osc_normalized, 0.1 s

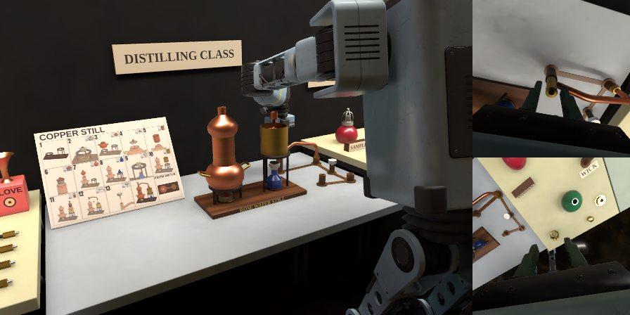R 483 -203 1127, 0 0 -100, 0 -100 0, 50. L 599 236 853, 0 0 -100, 34 -94 0, 36. Base. Camera -722 577 1257, 94 -12 -31, -14 -99 -4

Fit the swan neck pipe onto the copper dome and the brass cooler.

[0.000, 0.000, 0.000, 0.000, 0.000, 0.000, 0.09, 0.000, -0.001, -0.002, 0.000, 0.000, 0.000, 0.99, 0.000, 0.000, 0.000]
